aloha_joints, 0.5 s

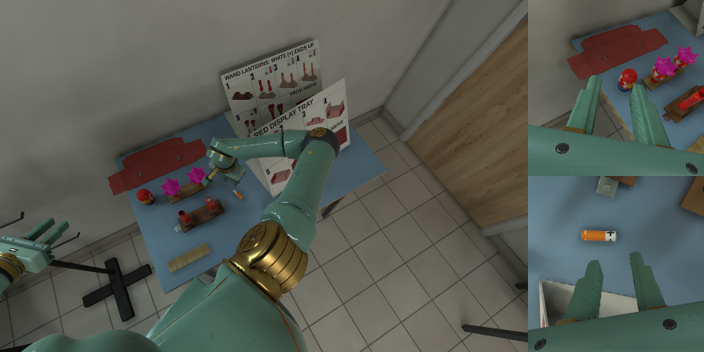R joints 37 75 -62 108 -135 84 -91, 335 -413 101, -5 -1 -100, 98 19 -5, 29. L joints 63 37 -67 102 -119 47 -20, 529 19 300, 38 -75 -54, -89 -45 0, 30. Torso joints 428. Base. Camera 23 -175 997, 24 -33 -91, -78 -63 3
[1.101, 0.641, -1.174, 1.773, -2.072, 0.823, -0.343, 0.27, 0.641, 1.304, -1.090, 1.885, -2.365, 1.468, -1.596, 0.26, 0.428, 0.000, 0.000, 0.000]

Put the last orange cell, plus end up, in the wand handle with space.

[1.101, 0.641, -1.173, 1.773, -2.072, 0.822, -0.343, 0.27, 0.670, 1.184, -1.027, 1.727, -2.394, 1.730, -0.923, 0.26, 0.428, 0.000, 0.000, 0.000]
